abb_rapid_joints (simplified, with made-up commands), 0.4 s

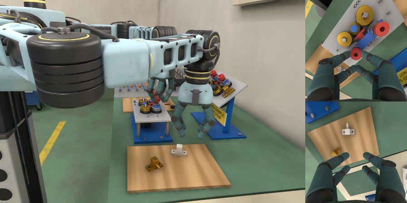R joints 81 59 -78 98 86 -94 59, 496 -290 136, 1 1 -100, 94 -35 0, 31, tips 19 -23 131, 19 24 131, -19 23 131, -19 -23 131. L joints 90 5 -89 80 90 -91 -63, 458 -54 142, -1 0 -100, 74 68 -1, 19, tips 19 17 130, 19 -18 130, -19 -5 126, -19 5 126. Torso joints 728. Base. Camera 308 -759 392, 16 93 -34, 99 -16 3
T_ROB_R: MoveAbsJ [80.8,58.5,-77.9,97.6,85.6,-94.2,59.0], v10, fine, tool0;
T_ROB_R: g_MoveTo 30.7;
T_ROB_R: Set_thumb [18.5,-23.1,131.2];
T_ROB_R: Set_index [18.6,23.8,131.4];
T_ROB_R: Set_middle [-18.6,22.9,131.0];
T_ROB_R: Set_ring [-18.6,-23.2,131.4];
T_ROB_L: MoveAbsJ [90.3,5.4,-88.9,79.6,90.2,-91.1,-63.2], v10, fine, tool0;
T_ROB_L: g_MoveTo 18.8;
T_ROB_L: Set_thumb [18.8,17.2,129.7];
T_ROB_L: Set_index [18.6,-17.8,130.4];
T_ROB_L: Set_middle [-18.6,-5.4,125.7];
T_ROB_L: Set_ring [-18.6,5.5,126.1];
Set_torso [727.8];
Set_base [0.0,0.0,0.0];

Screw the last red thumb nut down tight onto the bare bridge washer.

T_ROB_R: MoveAbsJ [80.9,58.5,-77.9,97.7,85.6,-94.3,59.1], v10, fine, tool0;
T_ROB_R: g_MoveTo 30.5;
T_ROB_R: Set_thumb [18.4,-23.8,131.3];
T_ROB_R: Set_index [18.6,24.2,132.1];
T_ROB_R: Set_middle [-18.6,22.9,130.9];
T_ROB_R: Set_ring [-18.6,-23.3,131.3];
T_ROB_L: MoveAbsJ [90.3,6.2,-88.7,84.2,90.1,-91.1,-119.6], v50, fine, tool0;
T_ROB_L: g_MoveTo 3.9;
T_ROB_L: Set_thumb [18.8,1.5,122.7];
T_ROB_L: Set_index [18.6,9.6,117.0];
T_ROB_L: Set_middle [-18.6,7.8,118.2];
T_ROB_L: Set_ring [-18.6,-7.2,119.4];
Set_base [-0.1,-0.1,0.0];
